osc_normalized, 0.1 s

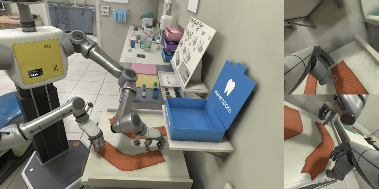R 527 33 860, 0 0 -100, 99 12 0, 38, tips 14 24 134, 25 78 135, 6 78 135, -11 78 131. L 761 226 860, 6 10 -99, -53 -84 -12, 38, tips 14 -23 135, 25 -78 135, 6 -78 135, -11 -78 131. Base. Camera 1085 -310 1562, -54 66 -52, 74 67 8

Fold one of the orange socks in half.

[-0.018, 0.052, -0.046, 0.000, 0.000, 0.000, 0.27, 0.000, 0.000, 0.000, 0.000, 0.000, 0.000, 0.000, 0.000, 0.000, 0.000, 0.000, 0.000, 0.023, 0.018, -0.045, -0.036, 0.017, -0.001, 0.26, 0.000, 0.000, 0.000, 0.000, 0.000, 0.000, 0.000, 0.000, 0.000, 0.000, 0.000, 0.000, 0.000, 0.000, 0.000]
